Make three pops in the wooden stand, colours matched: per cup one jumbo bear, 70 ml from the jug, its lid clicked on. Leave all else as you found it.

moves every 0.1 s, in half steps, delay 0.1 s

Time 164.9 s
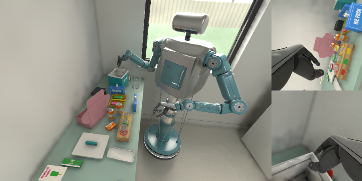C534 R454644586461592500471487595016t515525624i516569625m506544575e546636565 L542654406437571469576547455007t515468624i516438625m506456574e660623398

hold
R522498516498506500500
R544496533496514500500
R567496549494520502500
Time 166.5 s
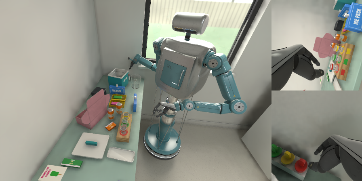C534 R488665614460591504511500599016t515525624i516569625m506544575e570638557 L542655406437571469576547455007t515468624i516438625m506456574e660623399

hold
hold
hold
hold
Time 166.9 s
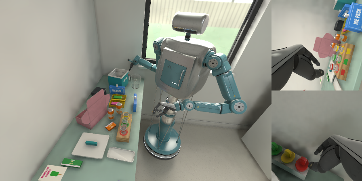C534 R488667614460591504510500599016t515525624i516569625m506544575e570638556 L542654406437571469576547455007t515468624i516438625m506456574e660623399

hold
R500500498
hold
hold
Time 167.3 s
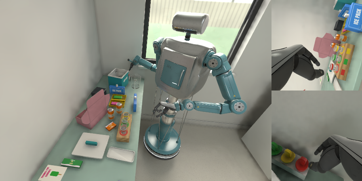C534 R488667614460591504510500599016t515525624i516569625m506544575e570638556 L542654406437571469576547455007t515468624i516438625m506456574e660623399

hold
R488516506
R476532510
R472542510
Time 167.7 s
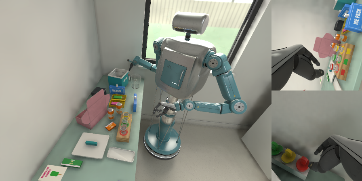C534 R486669615460591504510500599016t515525624i516569625m506544575e569638556 L542654406437571469576547455007t515468624i516438625m506456574e660623399

R476542506
R480540504
R482536502
R484534500
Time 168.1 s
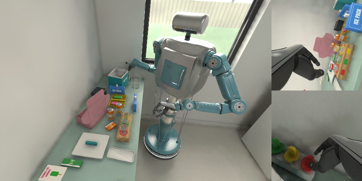C534 R481678616460591504510500599016t515525624i516569625m506544575e564639556 L542654406437571469576547455007t515468624i516438625m506456574e660623399

R488530502
R492518502
hold
hold
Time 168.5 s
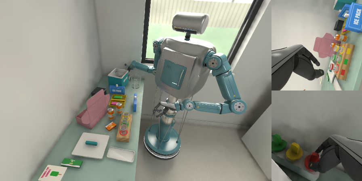C534 R479683616460591504510500599016t515525624i516569625m506544575e561640555 L542654406437571469576547455007t515468624i516438625m506456574e660623399

hold
Rt500504500i500495500
hold
Rt500504500i500495500
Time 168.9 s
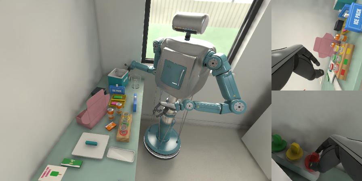C534 R479683616460591504510500599013t515527624i516567626m506544575e561640555 L542654406437571469576547455007t515468624i516438625m506456574e660623399

Rt500503500i500495500
Rt500503500i500495500
Rt499503500i500495500
Rt499503500i500494500
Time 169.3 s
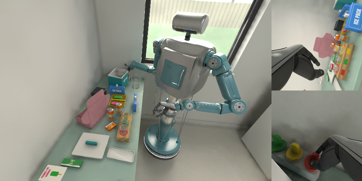C534 R479683616460591504510500599006t516531624i516561626m506544575e561640555 L542654406437571469576547455007t515468624i516438625m506456574e660623399

Rt500503500i501494500
Rt500504500i501494500
Rt501504499i501494498m500500499
Rt502515495i503485493m500500497
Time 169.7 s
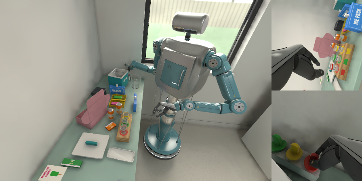C534 R479683616460591504510500599002t515532625i516556626m506544574e561640555 L542654406437571469576547455007t515468624i516438625m506456574e660623399

Rt503525490i505476488
Rt503528488i505474486m500500497
Ri505474487m500500497
Rm500500497
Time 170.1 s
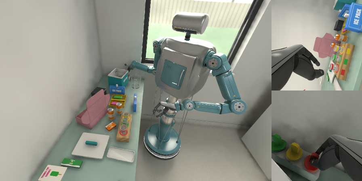C534 R479683616460591504510500599000t515534624i516555625m506544571e561640555 L542654406437571469576547455007t515468624i516438625m506456574e660623399

Rm500500497
Rm500500497
R500496500
R500474500m500500497e506498510
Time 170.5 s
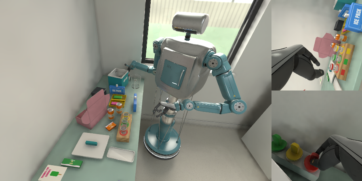C534 R479683616460591504510500599000t515535624i516555625m506544567e561640555 L542654406437571469576547455007t515468624i516438625m506456574e660623399

R500450500e506496514
R500432500t504526489m500500497e502494516
R500422500e498494518
R500412500e492492522
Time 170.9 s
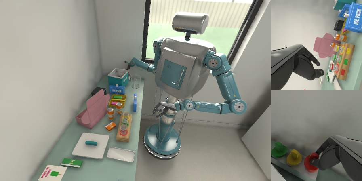C534 R479672616460591505511500599000t515535624i516555625m507544564e562639557 L542654406437571469576547455007t515468624i516438625m506456574e660623399

R500402500m500501498e486492528
R500394500e478488534
R500392498e472486538
R496392492500498500500e466482538
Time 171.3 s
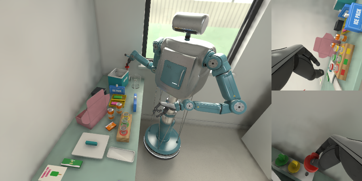C534 R479651616460591504511500599000t515535624i516555625m507545562e559637563 L542654406437571469576547455007t515468624i516438625m506456574e660623399

R492398478500494500500e460482536
R483418450500484500500e464486524
R473444422500476500500e472494510
R467472404500470500500e480500498
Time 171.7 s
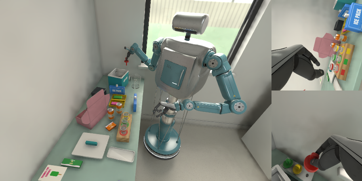C534 R477632609459591502503500600000t515535624i516555625m507545562e552634570 L542654406437571469576547455007t515468624i516438625m506456574e660623399

R465490398498468498500e484504490
R465498396498466498500e484506486
R463498396500466500500e480506486
R463498396500468500500e478506486
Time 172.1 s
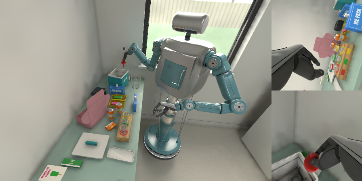C534 R468630585461592491477499597000t515535624i516555625m507545562e547635568 L542655406437571469576547455007t515468624i516438625m506456574e660623399

R465498396498468500500e472502486
R467498396498466500500e472502486
R469498396498466500500e470502486
R471498394498466500500e468502484
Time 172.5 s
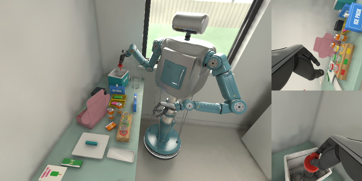C534 R462629565464592483458500591000t515535624i516555625m507545562e543635566 L542655406437571469576547455007t515468624i516438625m506456574e660623399

R475500392498466500500e466502482
R479500392498466500500
R483498392500466500500
R487498392500466500500
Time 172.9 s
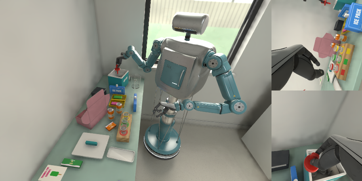C534 R457629542469592475437500578000t515535624i516555625m507545562e535635562 L542655406437571469576547455007t515468624i516438625m506456574e660623399

R491500392498466500500
R495500390498466500500
R497500390498466500500e470498468
R499500390498468500500e470496466
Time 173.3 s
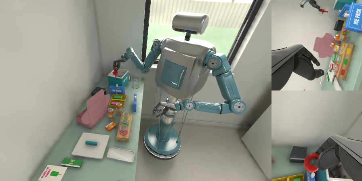C534 R456629516477592467418500558000t515535624i516555625m507545562e527635554 L542654406437571469576547455007t515468624i516438625m506456574e660623399

R501500390498468500500e470498462
R507500390498466500500
R509500390500466500500
R511500392500466500500
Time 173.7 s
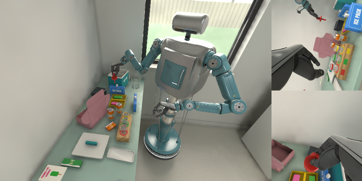C534 R457629496484592463408500540000t515535624i516555625m507545562e522635547 L542655406437571469576547455007t515468624i516438625m506456574e660623399

R513500392498468500500
R517500392498468500500
R519502392498468500500
R521506392498468500500
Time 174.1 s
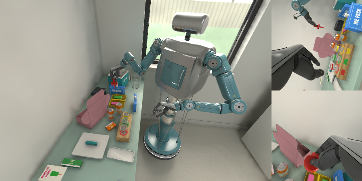C534 R460629473493592461402500517000t515535624i516555625m507545562e517634536 L542654406437571469576547455007t515468624i516438625m506456574e660623399

R525508392498468500500
R529510394500468500500e491490452
R529512396500470500500e491488452
R531514396498470500500e493486452
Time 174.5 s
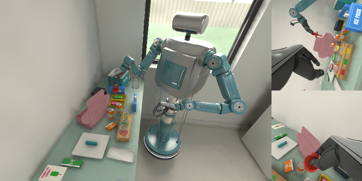C534 R465631450502592460400500494000t515535624i516555625m507545562e515632525 L542654406437571469576547455007t515468624i516438625m506456574e660623399

R535514394498470500500e484480460
R537514396498470500500e480476462
R537516398498470500500t505526489e472470464
R537518398498470500500e466462464
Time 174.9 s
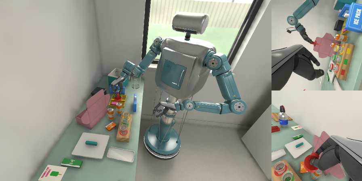C534 R473634428511592461404500473000t515535624i516555625m507545562e512628515 L542655406437571469576547455007t515468624i516438625m506456574e660623399

R535518398498470500500e466456458
R535522400498470500500e479458448
R535528404500472498500e499468442
R529552420500478498500e515484448
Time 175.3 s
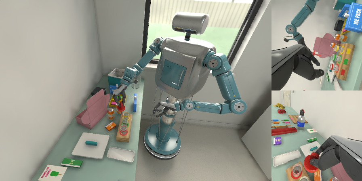C534 R481638407519592465412500453000t515535624i516555625m507545562e506619506 L542654406437571469576547455007t515468624i516438625m506456574e660623399

R521574440498484500500e524498464
R512574468498490500500
R504560488
R500536500
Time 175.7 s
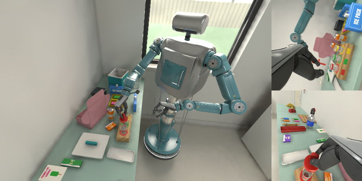C534 R485653396523591467417500444000t515535624i516555625m507545562e510618497 L542654406437571469576547455007t515468624i516438625m506456574e660623399

hold
hold
hold
R498522500
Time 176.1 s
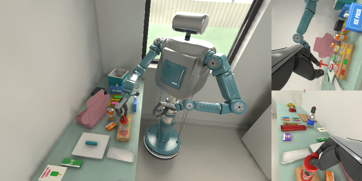C534 R485655396523591467417500444000t515535624i516555625m507545562e511618498 L542654406437571469576547455007t515468624i516438625m506456574e660623399

R498544498
R500556498
R500556500
R500550500
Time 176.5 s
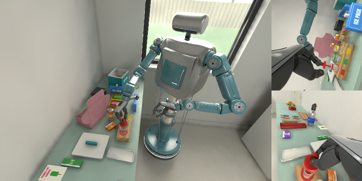C534 R484663396523591467417500444000t515535624i516555625m507545562e512619497 L542654406437571469576547455007t515468624i516438625m506456574e660623399

R500540500
R500528500
R500520500
R500516500
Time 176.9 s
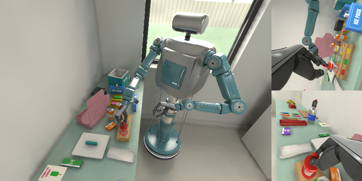C534 R484671396523591467417500444000t515535624i516555625m507545562e515620496 L542654406437571469576547455007t515468624i516438625m506456574e660623399

R500514500
R500514500
R500520502
R500524502
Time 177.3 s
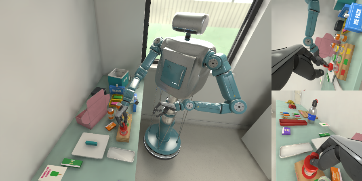C534 R484672396523591466417500444000t516535624i516555625m507545562e515620495 L542654406437571469576547455007t515468624i516438625m506456574e660623399

R500530504
R502534504
R502538504t502526489i505473486
R502538504
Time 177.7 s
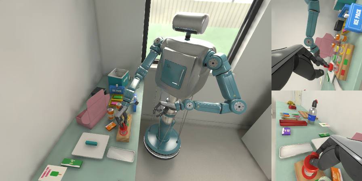C534 R484673396523591465417499444000t517534624i516554625m507545562e515620495 L542654407437571469576547455007t515468624i516438625m506456574e660623399

hold
hold
hold
hold
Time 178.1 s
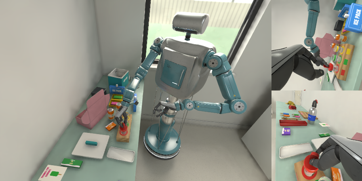C534 R484673396523591464417499444001t517534624i517554625m507545562e515620495 L542654407437571469576547455007t515468624i516438625m506456574e660623399

hold
hold
hold
hold
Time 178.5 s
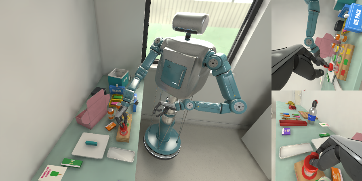C534 R484673396523591464417499444001t517534624i517554625m507545562e515620495 L542654407437571469576547455007t515468624i516438625m506456574e660623399

hold
hold
hold
hold
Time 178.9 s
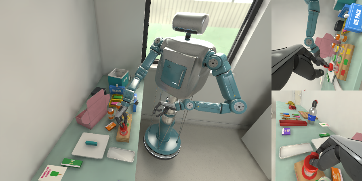C534 R484673396523591464417499444001t517534624i517554625m507545562e515620495 L542654407437571469576547455007t515468624i516438625m506456574e660623399

hold
hold
hold
hold
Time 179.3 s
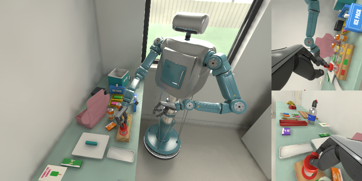C534 R484673396523591464417499444001t517534624i517554625m507545562e515620495 L542654407437571469576547455007t515468624i516438625m506456574e660623399

hold
hold
R502530504t501522492i503479490
R502522504t500509498i501492497
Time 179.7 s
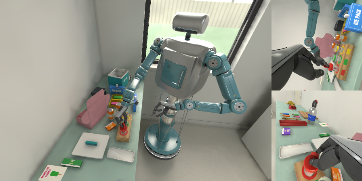C534 R484673396523591465417499444001t517534624i517554625m507545562e515620495 L542654407437571469576547455007t515468624i516438625m506456574e660623399

R502514504t500499500i500501500
R504508504t500499500
R502500504t500499500i500502500
R502488500t500498500i500502500
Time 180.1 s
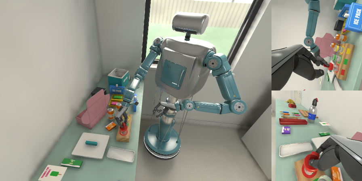C534 R484674396523591467417500444004t517531624i517556625m507545562e515621496 L542654406437571469576547455007t515468624i516438625m506456574e660623399

R500488500t500495500i499506500m500500501
R498490500t499491500i498512500m500499505
R496484504t499494500m500497506
R494470510t499498500m500500505
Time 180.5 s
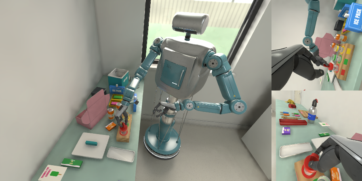C534 R484671396523591467417500444014t516525624i516565625m507544565e515621496 L542654406437571469576547455007t515468624i516438625m506456574e660623399

R488446516m500500503e474496524
R486422520t499501500m500500502
R486404520m500500502
R490400524502504500500m500500502
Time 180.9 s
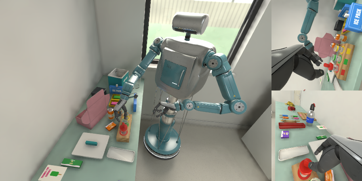C534 R482659400523591466417500444016t515525624i515569625m507543569e511620500 L542654406437571469576547455007t515468624i516438625m506456574e660623399

R489418548502512498500m500500502
R483444578502522498500m500500502
R479468598504528498500m500500502
R479482606504530498500m500500502
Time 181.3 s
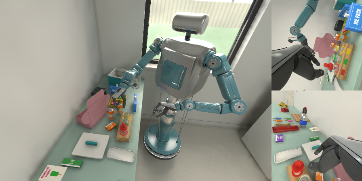C534 R479643412519592465411501454016t515525624i515569625m507543572e506620507 L542654406437571469576547455007t515468624i516438625m506456574e660623399

R479490608504532498500m499500502e493518578
R479492610504534498500
R479492610504534498500
R477494610504532496500
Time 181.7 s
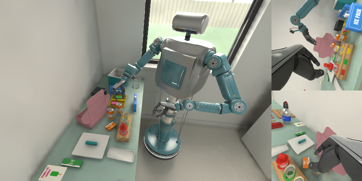C534 R474640434512592463403503475016t515525624i515569625m506543574e505624523 L542654406437571469576547455007t515468624i516438625m506456574e660623399

R477494610504532496500
R479494610506534498500
R481494610506534498500
R483496610504534498500e507494572
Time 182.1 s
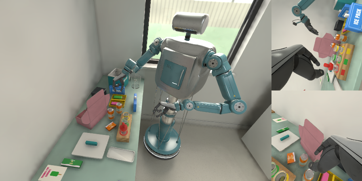C534 R470638457505593463400505499016t515525624i515569625m506543574e506626538 L542654406437571469576547455007t515468624i516438625m506456574e660623399

R483498610504534498500
R485498610504534498500
R487500610504534498500
R489500610506534498500
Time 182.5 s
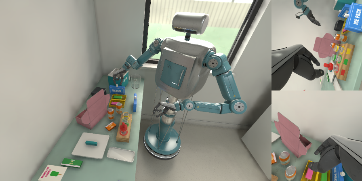C534 R467637480498594465403506523016t515525624i515569625m506543574e509625553 L542654406437571469576547455007t515468624i516438625m506456574e660623399

R489502610506534498500
R491502610504534496500
R493502612504534496500e533482568
R493500610504534498500
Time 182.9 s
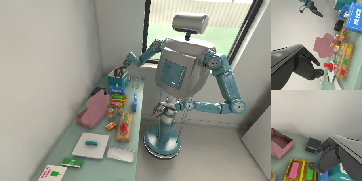C534 R465637503492595468411507546016t515525624i515569625m506543574e515623567 L542654406437571469576547455007t515468624i516438625m506456574e660623399

R495500610506534498500
R497502610506534498500
R497500610504534498500
R499500610504534498500
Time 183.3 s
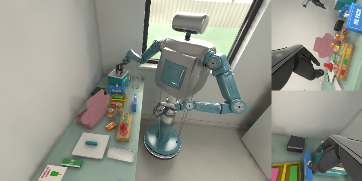C534 R464637527486596474425507566016t515525624i515569625m506543574e523620579 L542654406437571469576547455007t515468624i516438625m506456574e660623399

R499502610506534498500e548494531
R501504610506534498500e546494527
R503504610504534498500e544494521
R503504610504534498500
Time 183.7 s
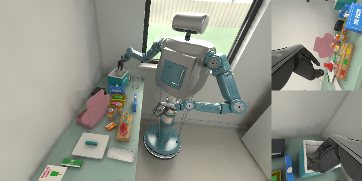C534 R464638550482596480443506582016t515525624i515569625m506543574e534619585 L542655406437571469576547455007t515468624i516438625m506456574e660623399

R505504610506534498500
R507504610506536498500
R507504610504536498500
R509504608504534498500e524492512
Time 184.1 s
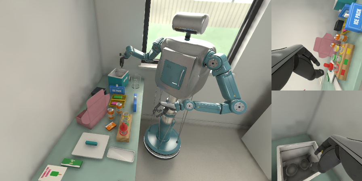C534 R465638573479597488466505594016t515525624i515569625m506543574e542619588 L542654406437571469576547455007t515468624i516438625m506456574e660623399

R509506608506534498500e520490514
R509506608506534500500e514492510
R509508608504534500500e510494508
R509512606504534498500e504492506
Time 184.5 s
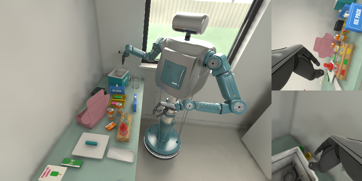C534 R467640597478597495490503599016t515525624i515569625m506543574e547617590 L542655406437571469576547455007t515468624i516438625m506456574e660623399

R505536594504530498500e500496502
R499562576504524498500
R495588546504514500500
R490598518
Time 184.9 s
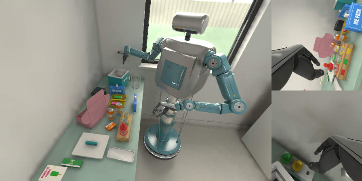C534 R468649615480598501510501600016t515525624i515569625m506543574e547617590 L542654406437571469576547455007t515468624i516438625m506456574e660623399

R492588502
R494566498500500500500e498512488
R496536498
hold
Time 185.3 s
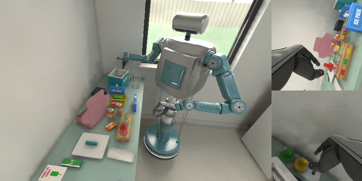C534 R466665616480598502511500599016t515525624i515569625m506543574e547621587 L542654406437571469576547455007t515468624i516438625m506456574e660623399

hold
hold
R492518506
R486538510
